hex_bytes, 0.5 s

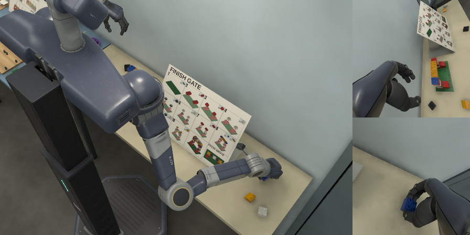R 352 1285 673, 1 100 0, 86 0 51, 26, tips 15 26 124, 24 66 125, 6 67 125, -9 40 59, -21 39 54. L -273 1016 1245, 0 100 0, -97 0 22, 42, tips 15 -18 125, 24 -75 125, 6 -75 125, -10 -41 66, -21 -39 59. Base. Camera 1328, 0 80 60, 100 1 0

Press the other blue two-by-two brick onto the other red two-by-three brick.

9CE4FC4A08167346DCE3B7FF80C7FC8008008008008008007FB80A7F47FE80C7F38038047FF8008008008F7800800800800800800800800800800800800800800800800800800
